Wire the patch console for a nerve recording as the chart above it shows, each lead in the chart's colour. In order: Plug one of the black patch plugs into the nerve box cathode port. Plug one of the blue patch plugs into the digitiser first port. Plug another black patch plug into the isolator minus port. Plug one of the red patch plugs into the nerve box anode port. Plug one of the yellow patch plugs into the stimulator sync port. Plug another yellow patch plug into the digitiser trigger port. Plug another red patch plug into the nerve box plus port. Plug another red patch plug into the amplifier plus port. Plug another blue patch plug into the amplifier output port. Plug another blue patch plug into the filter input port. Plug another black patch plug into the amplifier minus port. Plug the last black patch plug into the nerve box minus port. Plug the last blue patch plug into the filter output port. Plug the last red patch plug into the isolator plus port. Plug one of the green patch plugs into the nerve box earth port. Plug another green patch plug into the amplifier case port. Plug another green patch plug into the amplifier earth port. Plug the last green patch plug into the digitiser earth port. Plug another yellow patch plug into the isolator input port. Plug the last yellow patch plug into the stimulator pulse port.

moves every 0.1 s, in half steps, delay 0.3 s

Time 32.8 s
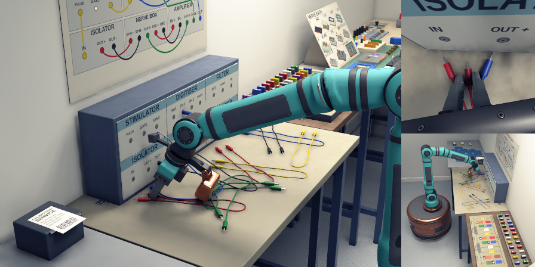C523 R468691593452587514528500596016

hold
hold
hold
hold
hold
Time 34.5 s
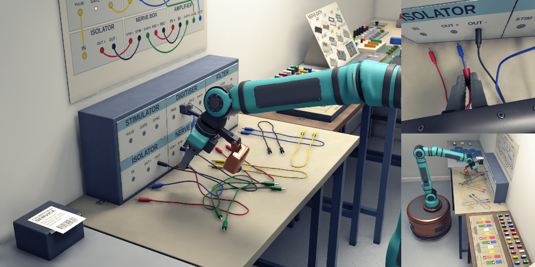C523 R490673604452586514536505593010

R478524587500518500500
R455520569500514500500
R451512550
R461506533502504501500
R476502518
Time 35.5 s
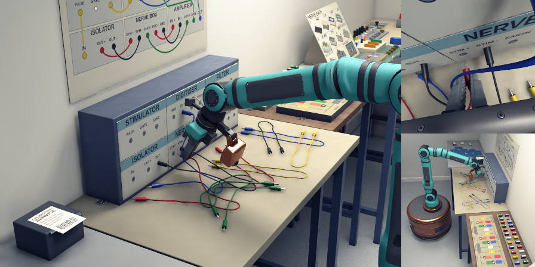C523 R489678629454586521553507584010

R494498504
R488498508
R483498512
R482498511
R482496511
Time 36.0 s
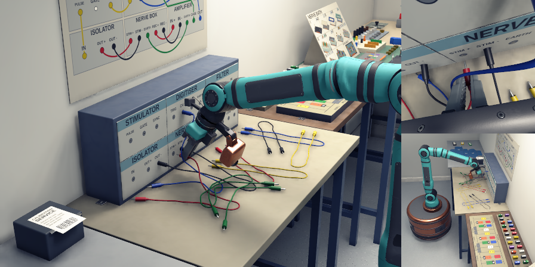C523 R489678629454586522553507584010

R481498513501500503500
R477498516503500503500
R477500516
R481500513505500504500
R487498509503502503500
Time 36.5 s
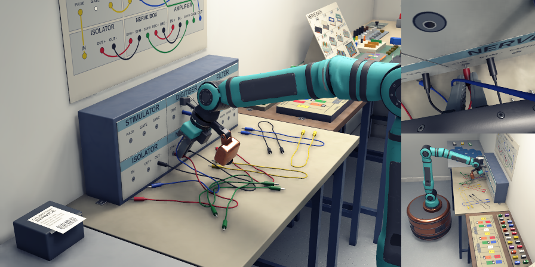C523 R485678632454586521553507585010

R496498505502502501500
R503498499500500500500
R505498498500500500500
hold
hold
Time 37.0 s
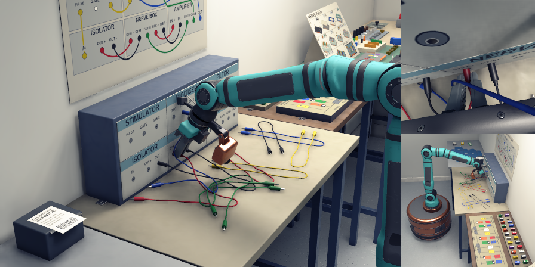C523 R484678632454586521553507585010

hold
R503498499501500498512
hold
hold
hold
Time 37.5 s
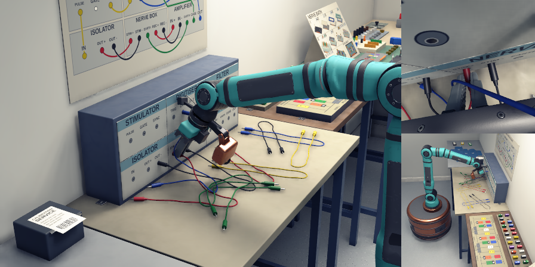C523 R484678632454586521553507585010

R503496499
R506492496
R511484494
R524474487
R540466481502498501500
R566466471503494499500
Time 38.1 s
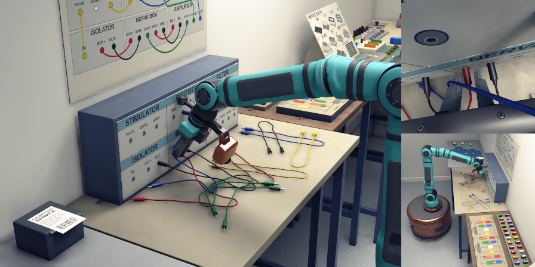C523 R484678632455587521553507585022

R590476467505490498500
R612492477506484496500
R622510494506482496500
R622528517506478496500
R616538531504478495500
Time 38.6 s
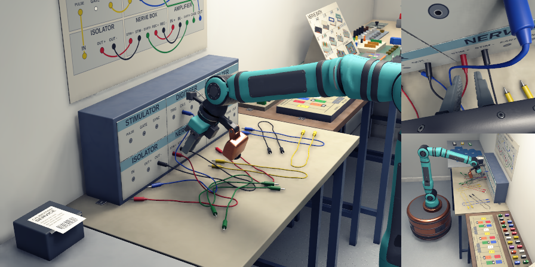C523 R493673629454586521551505586022

R592534534503482497500
R569526527503486497500
R541514517
hold
hold
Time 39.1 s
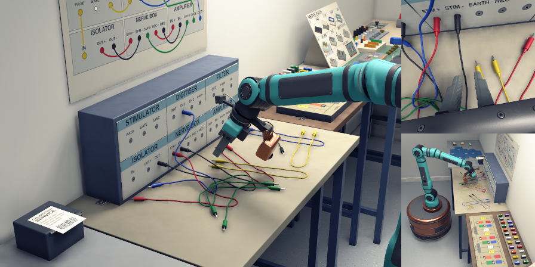C523 R515678632453587518538501592022

hold
R501498498500500500500
R501498498
hold
R500500500
R489512504500498500500
R479526508500496500500
R467544514500494500500
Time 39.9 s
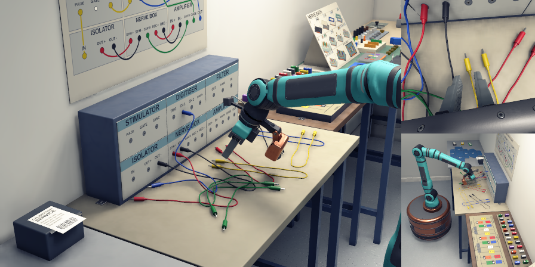C523 R520680634453587517535500594022

R465556515500494500500
R473552510
R485540504
R496524500
hold
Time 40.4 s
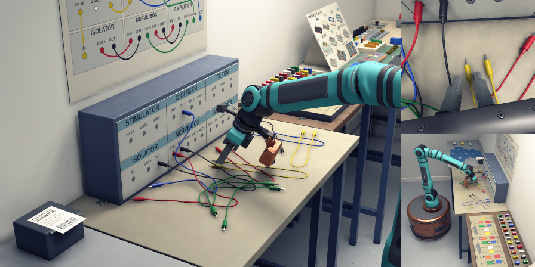C523 R515687636453587516532500595022

hold
hold
hold
hold
R501498498500498500478
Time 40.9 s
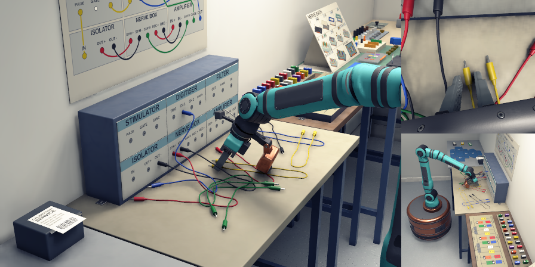C523 R514691636453587516532500595022

hold
hold
hold
hold
hold
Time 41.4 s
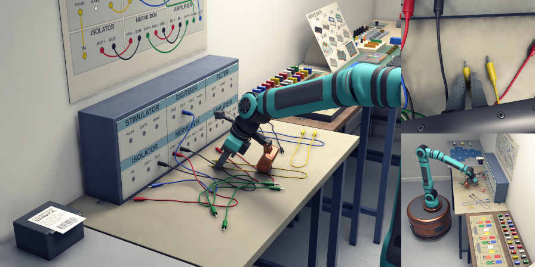C523 R514691636453587515531500595010

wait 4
R499482497
R497462497499502502500
R490424489497504503500
R481390480492506503500
R469356468487508505500
R454336457483510508500
R438338443478512510500
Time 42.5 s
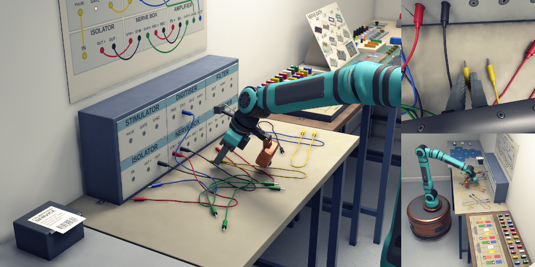C523 R513685636452587515532501595010

R424354430472516513500
R404390412465520519500
R387426402459524523500
R383460411461524522500
R390482434467520520500
